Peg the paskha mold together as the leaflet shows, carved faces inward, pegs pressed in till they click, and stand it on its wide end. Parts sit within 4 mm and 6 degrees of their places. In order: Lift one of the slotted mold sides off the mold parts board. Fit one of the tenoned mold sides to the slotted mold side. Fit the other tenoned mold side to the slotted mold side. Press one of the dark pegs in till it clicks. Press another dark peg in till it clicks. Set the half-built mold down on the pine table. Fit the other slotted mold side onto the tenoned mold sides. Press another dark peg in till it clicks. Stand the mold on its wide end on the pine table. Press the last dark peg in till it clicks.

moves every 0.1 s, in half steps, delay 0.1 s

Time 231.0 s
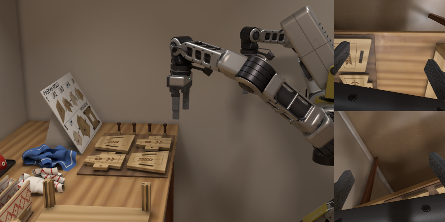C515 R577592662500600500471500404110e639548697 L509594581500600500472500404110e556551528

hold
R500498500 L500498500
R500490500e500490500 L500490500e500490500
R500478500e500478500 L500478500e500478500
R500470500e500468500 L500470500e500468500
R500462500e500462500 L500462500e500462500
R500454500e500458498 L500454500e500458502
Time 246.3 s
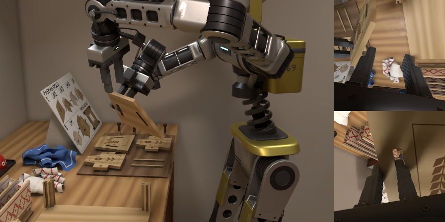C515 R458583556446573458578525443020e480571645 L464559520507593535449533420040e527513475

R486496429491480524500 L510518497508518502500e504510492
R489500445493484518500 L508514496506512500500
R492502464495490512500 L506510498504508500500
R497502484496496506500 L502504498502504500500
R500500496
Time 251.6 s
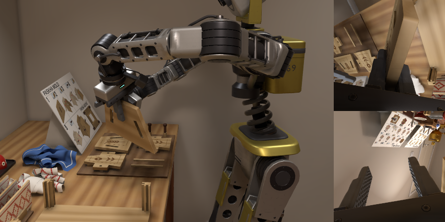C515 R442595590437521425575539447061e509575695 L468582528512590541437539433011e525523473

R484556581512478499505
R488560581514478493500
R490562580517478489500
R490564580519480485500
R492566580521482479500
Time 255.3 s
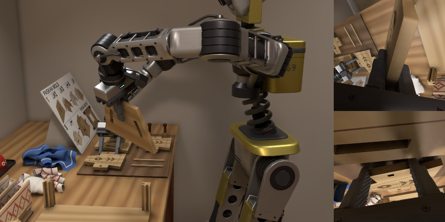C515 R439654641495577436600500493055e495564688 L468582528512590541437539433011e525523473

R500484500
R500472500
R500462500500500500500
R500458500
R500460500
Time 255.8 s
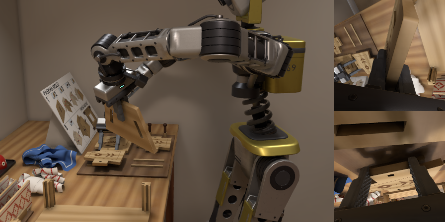C515 R439647641495577437600500493055e496559691 L468582528512590541437539433011e525523473

R500468500
R500478500
hold
hold
hold
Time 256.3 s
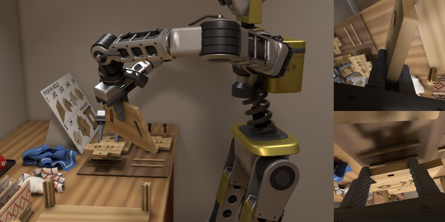C515 R439641641495577437600500493055e497556693 L468582528512590541437539433011e525523473

R498488496502496504500 L498502506500496496500
R499472490503492510500 L497506514500494492500
R497456484507486516500 L497512524501492488500
R497444478509482520500 L494514532501490484500
R495434474511480523500 L492516538501488480500
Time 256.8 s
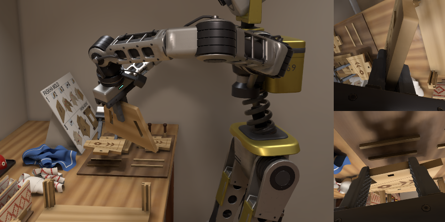C515 R438636639493579439600508499055e497552695 L468583531516589542442543431011e523523475

R493432474511478525500 L492520542499488480500
R493432474513476525500 L492520542499488480500e462506536
R493434474513476527500 L492518542501486480500e464506536
R493436474511478527500 L492518542501486480500
R493438472511478525500e502464500 L492520542501486480500
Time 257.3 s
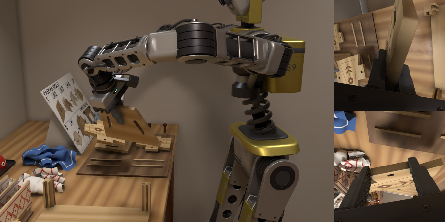C515 R437618632486584447593529522055e499542697 L466588542528585544460552425011e512526484

R493440472513476525500 L492518542501486478500
R493442472513476527500 L490518542501486478500e470540533
R493444474513478527500 L490518542501488480500
R493446472511478527500 L492520542501488480500
R496450470511478527500 L492518542501486480500e478542533
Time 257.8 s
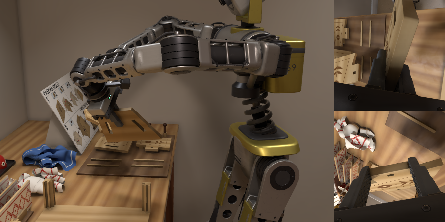C515 R435602624476585453576547545055e499533697 L463594554538578549481559421011e504534494

R496454470513478525500e498492498 L490518542501486480500e480548535
R496456468513476525500e491478487 L490518542501486478500e480544539
R496460468513476527500 L492518544501488478500e484536545
R496462466513478527500 L492518542501488480500e482538547
R498466466513478525500 L490518542501486480500e486540547
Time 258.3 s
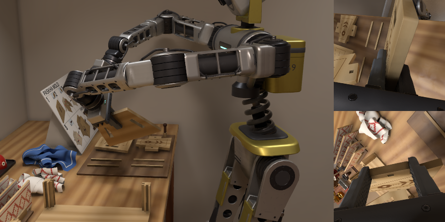C515 R433589615463583458548556567055e497526693 L460599566548568555505561421011e498547507

R498470466511478525500 L490518540501486480500e490536548
R498474468509480522500 L492514538501488482500
R501484474507484516500 L494512530501492486500
R501490482505490512500 L497506520500494492500
R501494490 L498504508500498496500
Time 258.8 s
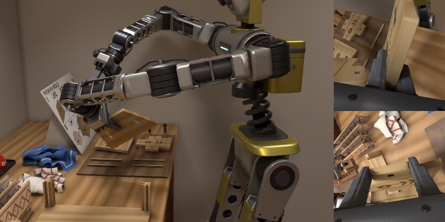C515 R433583607455579458526556579055e494524690 L458603575552560561522559422011e496553518

R500498496500498502500 L500500502
R500498500 L500500500500500500500
hold
hold
L500498500
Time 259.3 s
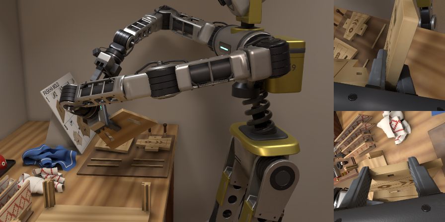C515 R433582606454578458522556580055e494524690 L458604576552560561524559423011e496554519

hold
L500496500
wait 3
R502502498 L500500500
R502506494
R505508488502500500500
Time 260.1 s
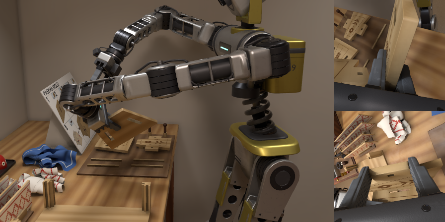C515 R433582606453578458522556580055e494524689 L458603576552560561524559423011e496554519

R507512486
R509514484
R511516485
R511518485
R511518485
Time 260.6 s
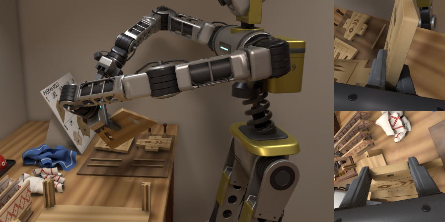C515 R435586602453578459522555580055e492524687 L458604576552560561524559422011e496554519

R511518485e491500487
R509518486
R507514488
R504508494
R502504498
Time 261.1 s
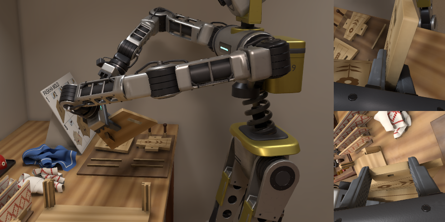C515 R437590598453578459522556580055e489525684 L458604576552560561524559423011e496554519

hold
hold
hold
R502500500502500500513
hold
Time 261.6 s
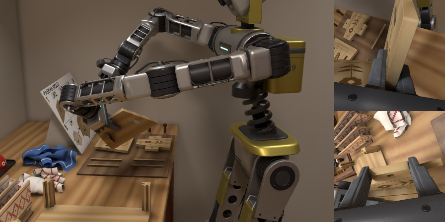C515 R438591598453578459522555580068e489525684 L458604576552560561524558422011e496554519

hold
hold
R498496504
R494488508
R489480515
R487472525500498500500
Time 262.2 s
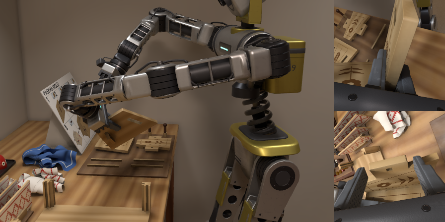C515 R437590599453579459522555581068e489525684 L458604576552560561524558422011e496554519

R490472530502494498500 L502498496500498500500
R498482530506488496500 L504498494500496500500
R509496526512482495500 L505498488502494500500
R519510523516476493500e508492506 L505500486502494500500
R527520521518474491500 L505500484500494500500
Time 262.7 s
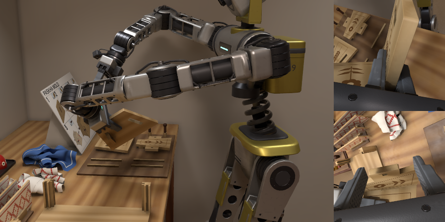C515 R436585606459582459516550585068e494523689 L459604575550560562526558423011e496554515

R529524522519472489500 L505500484500492500500e514510465
R529526522519472489500 L507498482500492500500
R529524522519472489500 L507498482502492500500
R529524524520470491500 L507498482502492500500
R529524524520470491500 L507500482502492498500
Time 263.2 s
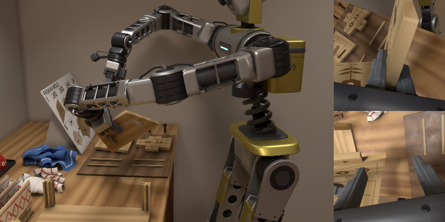C515 R443591612477591466497534594068e494523690 L460604571546560565531558425011e499555506

R529524524519472489500 L507498482500492498500
R529524524519472489500 L507498484500492500500
R527526523518472491500 L507498482500492502500
R527526523518472491500 L507498482502492500500
R527526523521472489500 L505498482502492500500
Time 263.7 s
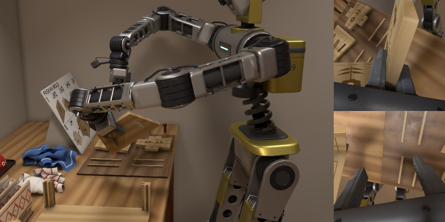C515 R451598618493598479473518594068e492524688 L462604566541560569537558427011e503555497

R527526523521470489500 L505500484502492500500
R529526526518470491500e491494486 L507500482500492500500
R529528526518472491500e489496483 L507498482500492500500
R527528525519472489500e489506487 L507498482500492500500
R525530525521472489500e487520489 L505498482502492500500
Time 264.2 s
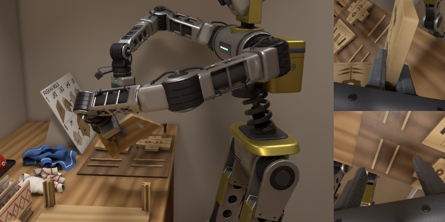C515 R459605625505600497449505586068e490524684 L464604561535560572543558431011e507555490

R525530525520472491500e487524489 L507500482502492500500
R527530523518472491500e487514485 L507498484500492500500
R527530525518472491500e487512483 L507500482500492500500
R525532525518472491500e487522485 L505498482502492500500
R525534525519472489500e487528485 L507498482502492500500
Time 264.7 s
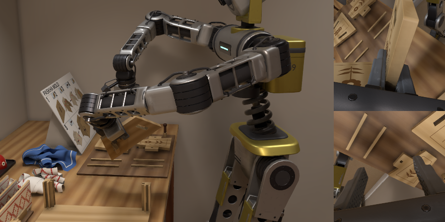C515 R466614633513597520426496567068e485530680 L466604556529560575548558435011e513554483

R525536525519472489500 L507498484500492500500
R525536525520470491500 L507500482500492500500
R523536525520470491500e487530483 L507500482500492500500
R523538525518472491500e489542483 L505500482502492500500
R523542525518472491500e489540483 L505498484502494500500
